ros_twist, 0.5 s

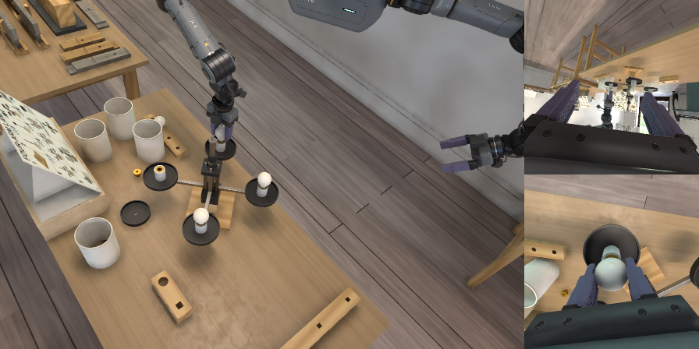R 426 -212 224, -1 0 -100, 19 98 0, 43. L 312 499 349, 7 -78 -62, 100 9 0, 94. Base. Camera 1275 128 1145, -62 -13 -77, -34 93 12

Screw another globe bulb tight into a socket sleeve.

right_twist: {linear: {x: 0.000, y: 0.000, z: 0.000}, angular: {x: 0.00, y: 0.00, z: 0.19}}
right_gripper: {position: 0.055}
left_twist: {linear: {x: 0.000, y: 0.000, z: 0.000}, angular: {x: 0.00, y: 0.00, z: 0.00}}
left_gripper: {position: 0.094}
cmd_vel: {linear: {x: 0.000, y: 0.000}, angular: {z: 0.000}}
